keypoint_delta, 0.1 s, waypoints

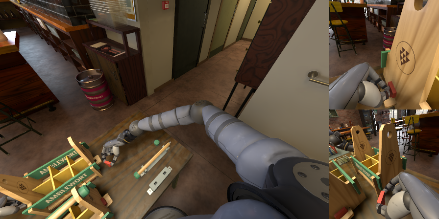R -274 611 236, -20 73 -66, -96 0 29, 14, tips 16 28 124, 14 69 125, 7 45 62, -10 42 56, -22 41 51. L -588 662 95, 45 79 42, 68 0 -73, 0, tips 14 -38 123, 18 -49 125, 6 -44 69, -10 -41 61, -21 -40 55. Base. Camera 722, 0 72 70, 100 0 0

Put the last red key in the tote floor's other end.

R471506515451503517482503518t503532486i506468487m500499501r501500501l501500500 L501501501t500496499i500499500m500500500r500500500l500500501 B500500500
